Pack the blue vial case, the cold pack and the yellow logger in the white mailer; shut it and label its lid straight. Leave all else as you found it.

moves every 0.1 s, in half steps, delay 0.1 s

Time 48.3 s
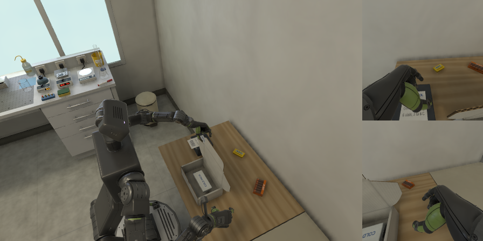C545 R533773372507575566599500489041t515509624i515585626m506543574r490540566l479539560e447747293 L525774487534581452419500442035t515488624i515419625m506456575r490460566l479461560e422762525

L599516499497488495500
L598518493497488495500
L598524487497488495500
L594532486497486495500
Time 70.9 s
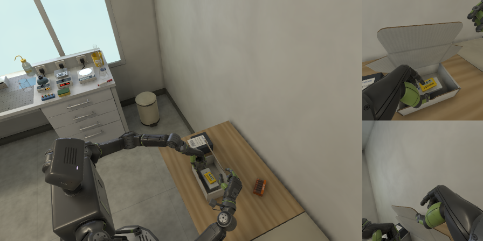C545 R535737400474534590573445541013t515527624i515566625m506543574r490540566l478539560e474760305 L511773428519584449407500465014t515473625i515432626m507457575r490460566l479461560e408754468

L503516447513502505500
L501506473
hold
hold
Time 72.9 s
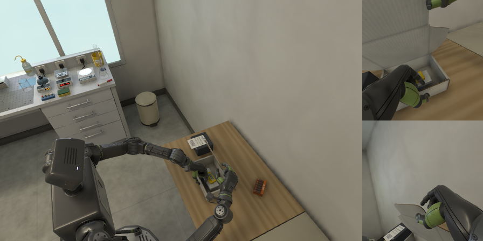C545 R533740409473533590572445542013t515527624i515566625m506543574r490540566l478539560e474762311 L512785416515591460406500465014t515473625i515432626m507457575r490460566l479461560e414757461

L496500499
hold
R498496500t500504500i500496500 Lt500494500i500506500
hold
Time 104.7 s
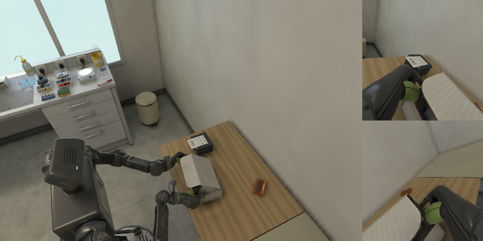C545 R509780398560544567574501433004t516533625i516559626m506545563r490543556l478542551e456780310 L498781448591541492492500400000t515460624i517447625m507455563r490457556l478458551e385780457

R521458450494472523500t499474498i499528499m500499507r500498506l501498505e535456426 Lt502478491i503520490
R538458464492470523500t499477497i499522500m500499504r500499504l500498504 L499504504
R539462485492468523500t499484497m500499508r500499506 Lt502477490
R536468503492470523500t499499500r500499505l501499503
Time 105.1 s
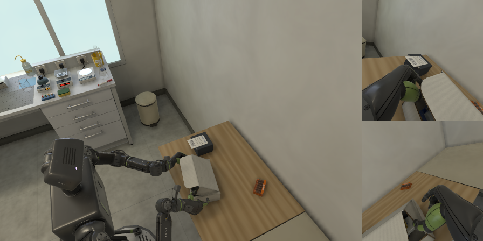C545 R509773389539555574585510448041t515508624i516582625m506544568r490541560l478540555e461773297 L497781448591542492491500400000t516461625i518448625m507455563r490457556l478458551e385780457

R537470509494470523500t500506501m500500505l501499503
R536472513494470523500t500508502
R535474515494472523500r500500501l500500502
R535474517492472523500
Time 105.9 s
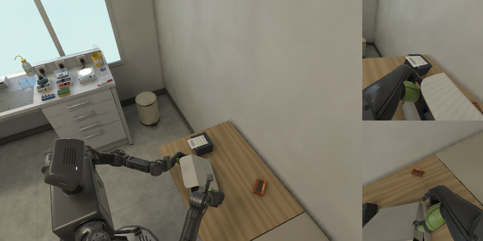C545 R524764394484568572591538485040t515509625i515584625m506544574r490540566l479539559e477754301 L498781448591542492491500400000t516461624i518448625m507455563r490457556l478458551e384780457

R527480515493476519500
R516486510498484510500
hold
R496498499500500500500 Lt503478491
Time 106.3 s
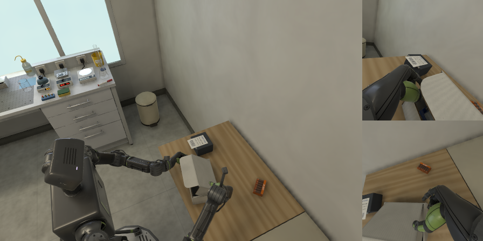C545 R529760396464567565587549498040t515509625i515584625m506544574r490540566l479539559e482746309 L498781448591542492491500400000t516461624i518448625m507455563r490457556l478458551e384780457

R496498499
R495500503
R484506521499502504500
R471512540498504508500
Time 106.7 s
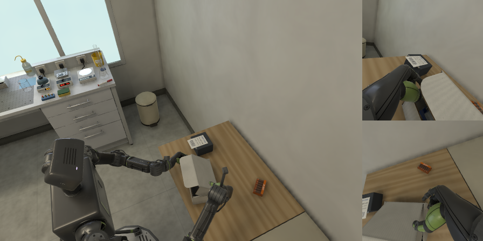C545 R529760397463567565587550498040t515509625i515584625m506544574r490540566l479539559e482747310 L498781448591542492491500400000t517461624i518448625m507455563r490457556l478458551e384780457

R462520560497506512500e500502541
R458528574497506514500
R471532581497504512500 Lt503477490
R484536577498502508500
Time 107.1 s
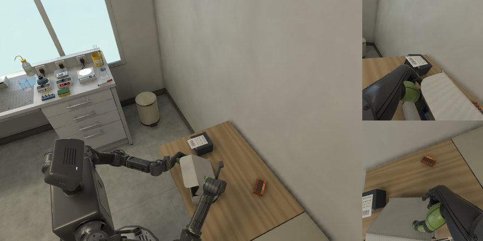C545 R522765408461565565583556494040t515509625i515584625m506544574r490540566l479539559e482747318 L497781448591542492491500400000t517461624i518448625m507455563r490457556l478458551e384780457

R494536554
R496536530
R497534512500502500500
R498530501 Lt502483493i502515493
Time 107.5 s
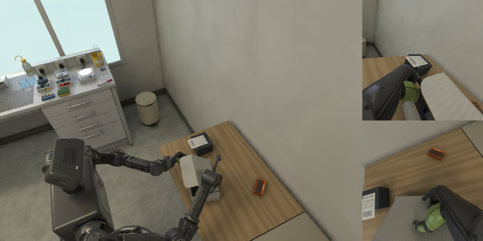C545 R520772421459564564581559493040t515509625i515584625m506544574r490540566l479539559e480748328 L497781448591542492491500400000t517461624i518448625m507455563r490457556l478458551e384780457

R498520500 Lt501494498i501505498
Lt500501500i499499500
Rt497502500i500498500 Lt500503500i498498500
R494506499t497509500i500491500m500500499r500500499l500501499 Lt500505500i499496500
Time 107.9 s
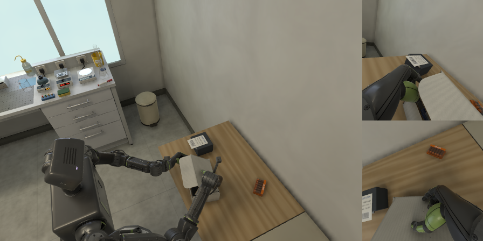C545 R521776421459564565580559492043t518506625i516584625m506544574r490540566l479539559e479750329 L497782448590542492491500400000t516462625i518446625m507455563r490457556l478458551e384780457

Rt498517499i501484499m500500497r500500497l501500497 Lt500508500i499492500m500501505r500500503l500501504
Rt498518498i501483498l501501497 Lt499506500i498493500m500500506r500501504l500501503
Rt498510499i500495500m500500497r500500497 Lt499503500i498495500m500500506r500502507l501502505
Rt497500500i499505501m500500497r500500497l500500498 Li498498500m500500506l500500503
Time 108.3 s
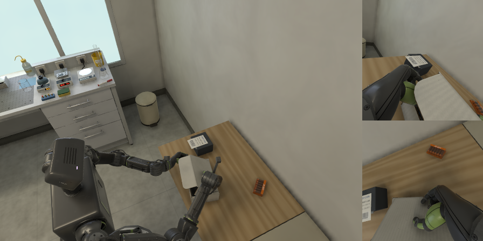C545 R520777421459564565580559492022t518519624i516570624m506544572r490540563l479539557e479750329 L497782448590542492491500400006t516469625i517439625m507456567r490458559l478459553e384780457

Rt497485501i499516501m500500503r500500502l499500503 Lm500501504r499499503l500499503
Rt496483501i498517501r500500504 L494498499m499501503r500500502l500500502
Rt497483500i499512500 L479494495m499500502r500500502
Rt497490499i500503500 L458488493t500506500i500494500r500502503
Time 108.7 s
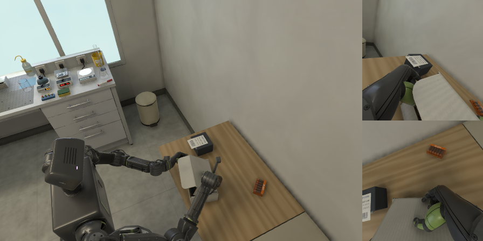C545 R520777421459564565580559492036t516512625i515582625m506544573r490540564l478539558e479750328 L497782448590542492491500400007t516469625i515437625m507457573r490458564l478459557e384780457

Rt498494499m500500501 L440482499502504500500t500511500i500488500r500501501l500500501e457496524
Ri500498500 L433478505503508503500e446484540
Rt498500500l501499501 L439468513506516508500e446466556
Rt498501500 L448456516509526513500l501501501e452448568
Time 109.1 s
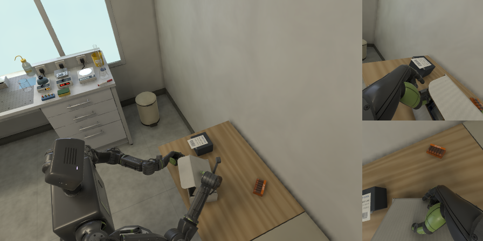C545 R520777421459564565580559492046t515503624i515585625m506544574r490540566l478540559e479750328 L486779448590543490488501401022t515478625i516427625m506456574r490460566l478460558e375779462

Rt498503500 L460448512511532513500e461436573
Rt499504500 L468442504511532513500e473430565
Rt499505500 L475438492511532513500
Rt499505500 L483442477511532515500
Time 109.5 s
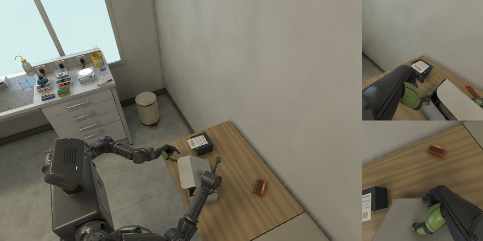C545 R520777421459564565580559492045t514504624i515584625m506544574r490540566l479539560e479750328 L476769450581553476468506406025t515480625i515425625m506456574r490460566l479461559e366767476

Rt499505501 L493448463511532515500
Rt499505501 L502452453511532515500
Rt499505500 L509460442511532515500
Rt499504500 L513468435511532515500
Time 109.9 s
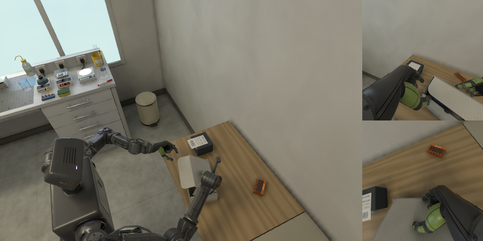C545 R520777421459564565580559492041t515508625i515584625m506544574r490540566l479539560e479750329 L474758443568564463446509417025t515480625i515425625m506456574r490460566l479461559e370756483

L517476432509532515500e566480498
Rt499502500 L522484431509532515500
L524494430509532515500
L526504432509532515500
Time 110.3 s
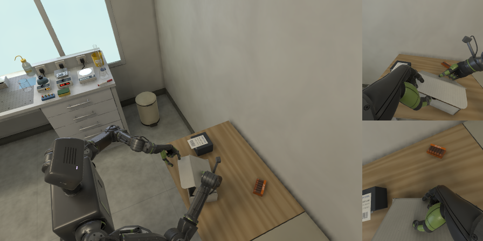C545 R520777421459564565580559492039t515510625i515584625m506544574r490540566l479539560e479750328 L477754429550573454427507432025t515480625i515425625m506456574r490460566l479461559e384752482

L524512440509528513500
L520516454508524510500
Rt498501499 L511510472502514507500
hold
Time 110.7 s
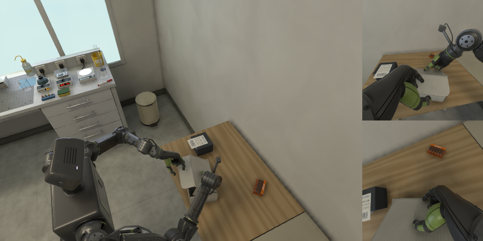C545 R520777421459564565580559492039t515511625i515584625m506544574r490540566l479539560e479750328 L482757416532581450414503450025t515480625i515425625m506456574r490460566l479461559e396751478

Rt498500500
Rt499499500
L498498500
Rt499498500
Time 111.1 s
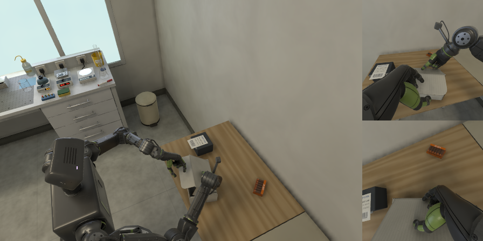C545 R520777421459564565580559492038t515511624i515584625m506544574r490540566l479539560e479750328 L482757415530581449413502452025t515480625i515425625m506456574r490460566l479461559e397751478

hold
L500500498
Rt498498500
Rt498497500 L499498498
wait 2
Rt499498500 L485518496495492495500
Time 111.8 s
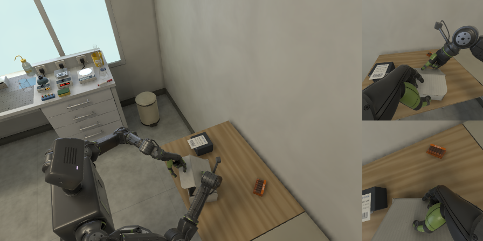C545 R520777421459564565580559492040t515510624i515584625m506544574r490540566l479539560e479750328 L482757415530581449413502451025t515480625i515425625m506456574r490460566l479461559e397752477

Rt499498500 L473538491488486491500
L480542491486484488500
L497536495488482491500e474538487
Rt500499500 L511536497488480491500e486534482
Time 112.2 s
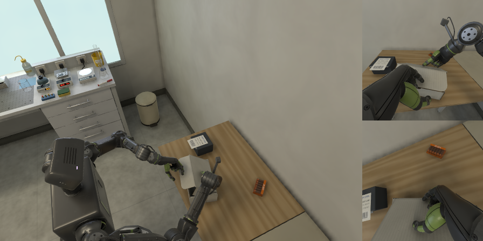C545 R520777421459564565580559492040t515509624i515584625m506544574r490540566l479539560e479750328 L480764414540574447418503443025t515480625i516425625m506456574r490460566l479461559e391758476

L521534497487480493500i499500500e492536475
L528530497489482493500e499536471
L530528497490482491500
Rt500501500 L532524498490482491500
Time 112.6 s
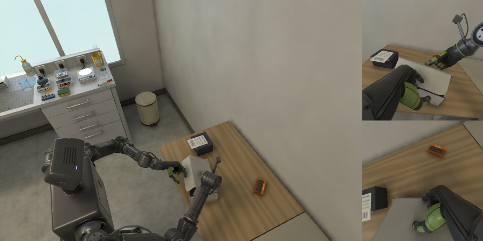C545 R520777421459564565580559492041t515508624i515584625m506544574r490540566l479539560e479750328 L485771414552567447427503432024t515481625i515427625m506456574r490460566l479461559e388766471

L535520499488482491500
L537516499487482493500i499496501
L533512500489484493500
L521506499495490497500i499495501
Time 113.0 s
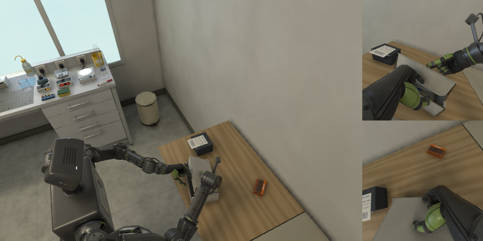C545 R520777421459564565581559492041t515509624i515585625m506544574r490540566l479539560e479750328 L493775414563559449437500423023t515481625i515429625m506457574r490460566l479461559e389773464

L508502500i499494501
Ri500499500
Li499494501
Rt499501500
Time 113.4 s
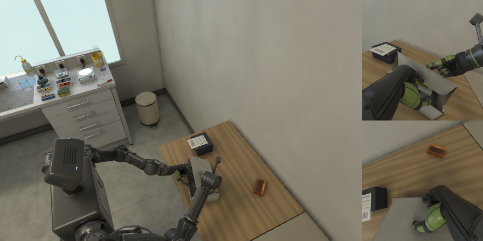C545 R520777421459564565581559492041t515509624i515585625m506544574r490540566l479539560e479750328 L495775414565557450439500421024t515481625i515427626m506457574r490460566l479461559e391774461

Li500495500
Ri499498500 Li500495500
R496500499499500498500
R494502499501500490500 L494496500500496498500i500495500
R490506498503500480500t498502500 L486498498500494498500
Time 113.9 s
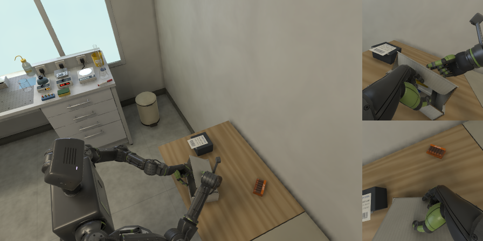C545 R520777421460565565581558492040t516509624i515584625m506544574r490540566l479539560e479750328 L495775414565557450439499421024t515481625i515426626m506456574r490460566l479461559e391774461

R486510498503500472500i500501500 L484500498500496500500
R484512498505500466500 L484504498
R484514498505500464500t496503500 L482508497i500497500e488502505
R484518498505500464500t495503500 L478510496e484502506
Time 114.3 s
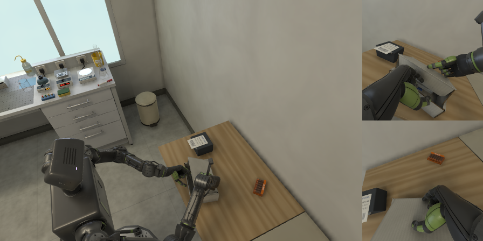C545 R519778420472569567590543494041t517508624i515584625m506544574r490540566l479539560e477755323 L492777413566557452442499419025t515481625i515424626m506456574r490460566l479461559e388776460

R486522498503502464500 L468502498e477502511
R486522498503502464500t494504500e482526473 L456492501i500498500e470500513
R488522499506500462500t494505500 L452484508e466494520
R490524498505500464500 L452480517t499495500i500504500e464488526
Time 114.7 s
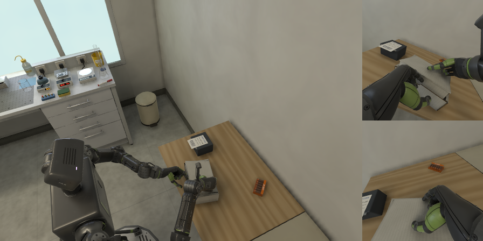C545 R517781420490571569598519495041t516508624i515584625m506544574r490540566l479539560e474761317 L485778413567557452442499419026t515481625i515423625m506456574r490460566l479461559e383777462

R490522498504500470500 L457472540i500505500e460474541
R492522498502500476500i500501500 L465462565t500496500i500505500e457458555
R496518499502500484500 L479450573i500505500e464446559
R498512500500500492500t495496500i499505500 L491446566t501495499i501506499e477446550
